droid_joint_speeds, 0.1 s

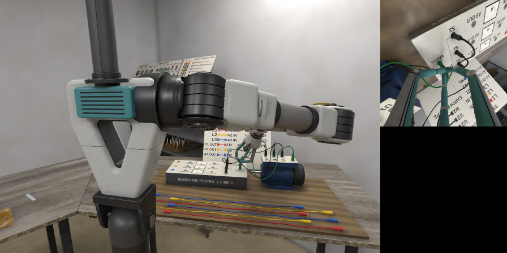R joints 66 60 -80 101 73 -49 4, 680 -265 1026, 44 33 -84, 65 53 55, 0, tips 0 1 197, 3 6 200, -4 6 200. Torso joints 522. Base. Camera -462 -307 1461, 94 26 -21, 26 -97 -3

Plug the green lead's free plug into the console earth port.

[0.04, 0.00, 0.02, 0.02, 0.02, -0.05, 0.01, 0.53, 0.000, 0.000, 0.000, 0.000, 0.000, 0.000, 0.000, 0.000, 0.000, 0.000, 0.000, 0.000, 0.00]
